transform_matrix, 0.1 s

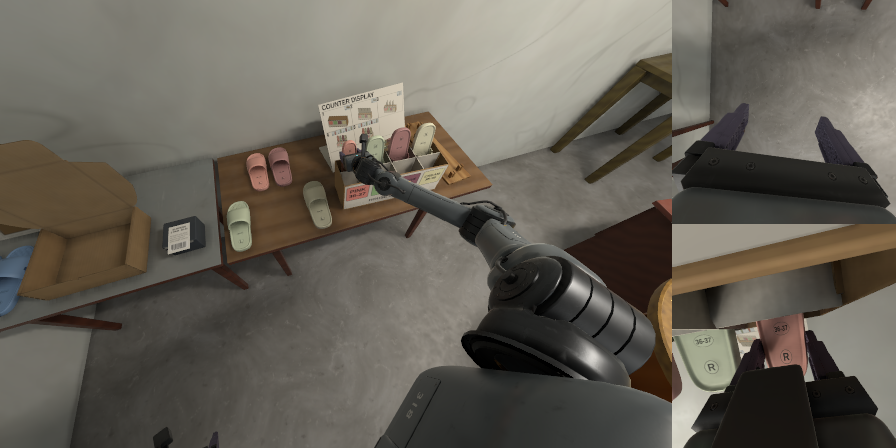R 617 -602 948, 75 -49 -44, 55 84 0, 59. L 326 328 867, 35 14 -93, -48 -82 -30, 94. Base. Head -49 60. Camera 204 -50 1586, 33 -37 -87, -75 -66 0
right matrix: -0.370 0.549 0.750 0.617 0.242 0.836 -0.492 -0.602 -0.897 0.000 -0.442 0.948; gripper: 0.059
left matrix: 0.803 -0.484 0.348 0.326 -0.555 -0.821 0.136 0.328 0.220 -0.302 -0.928 0.867; gripper: 0.094
base: 0.000 0.000 0.000
head: -0.848 1.051

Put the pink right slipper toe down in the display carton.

right matrix: -0.370 0.549 0.750 0.617 0.243 0.836 -0.493 -0.601 -0.897 0.000 -0.442 0.948; gripper: 0.084
left matrix: 0.803 -0.484 0.348 0.326 -0.555 -0.821 0.136 0.328 0.220 -0.303 -0.927 0.867
